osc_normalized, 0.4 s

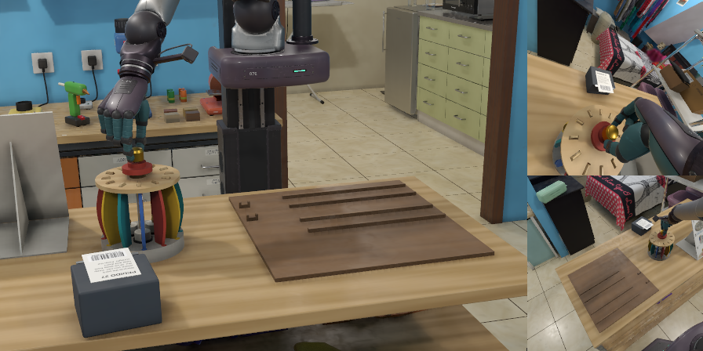R 620 -354 191, 0 0 -100, 87 -49 0, 13, tips 16 26 125, 16 63 125, 7 45 70, -10 41 62, -21 40 56. Base. Camera 1966 -395 561, -93 20 -30, 21 98 -3

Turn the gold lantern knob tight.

[0.001, 0.003, 0.000, 0.000, 0.000, 0.000, 0.63, -0.054, -0.022, 0.005, 0.050, 0.022, 0.005, 0.000, 0.000, 0.000, 0.000, 0.000, 0.000, 0.000, 0.000, 0.000, 0.000, 0.000, 0.000]
